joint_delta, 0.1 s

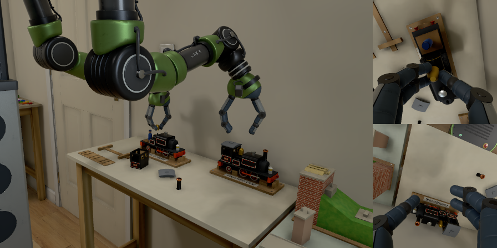R joints -1 -5 111 -36 -88 -118, 454 -277 235, 0 0 -100, -42 91 0, 46, tips 0 -32 145, 12 31 147, -12 31 147. L joints -2 10 76 17 -52 152, 576 175 126, -4 1 -100, 91 -40 -4, 9, tips 0 13 145, 12 -13 146, -12 -12 146. Torso joints 815. Base. Camera -269 -682 452, 74 62 -25, 65 -76 4

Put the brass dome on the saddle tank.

R500501499500500500499t500501500i500500500m500500500 L497491503478528549491t500495497i500504499m500504499 B500500500
